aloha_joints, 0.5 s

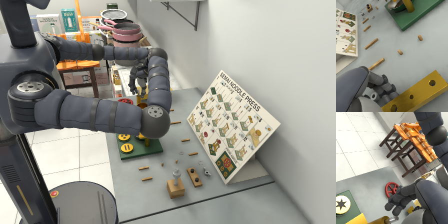R joints 81 25 -74 100 109 -74 -44, 422 32 193, 2 2 -100, -46 89 1, 31, tips 15 24 124, 24 70 125, 6 70 126, -10 40 64, -22 40 58. L joints 58 44 -57 68 101 -79 -76, 575 268 29, 0 1 -100, -2 100 1, 25, tips 15 -27 124, 24 -67 125, 6 -67 125, -10 -41 62, -21 -40 56. Torso joints 642. Base. Camera 224 -850 726, 29 76 -57, 94 -34 4
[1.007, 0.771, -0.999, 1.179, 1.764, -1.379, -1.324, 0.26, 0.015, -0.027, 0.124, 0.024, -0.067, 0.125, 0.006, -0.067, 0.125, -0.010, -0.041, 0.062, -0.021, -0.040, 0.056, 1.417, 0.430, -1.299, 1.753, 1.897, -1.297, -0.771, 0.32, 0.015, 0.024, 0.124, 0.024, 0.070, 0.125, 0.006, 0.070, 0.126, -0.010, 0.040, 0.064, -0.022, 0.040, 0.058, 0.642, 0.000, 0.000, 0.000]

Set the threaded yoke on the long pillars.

[1.137, 0.861, -1.024, 1.657, 1.577, -1.206, -0.446, 0.10, 0.017, -0.048, 0.117, 0.022, -0.056, 0.122, 0.005, -0.056, 0.121, -0.009, -0.041, 0.057, -0.021, -0.040, 0.053, 1.462, 0.662, -1.267, 1.785, 1.889, -1.267, -0.615, 0.32, 0.015, 0.024, 0.124, 0.024, 0.069, 0.125, 0.006, 0.070, 0.126, -0.010, 0.040, 0.066, -0.021, 0.040, 0.059, 0.641, 0.000, 0.000, 0.000]
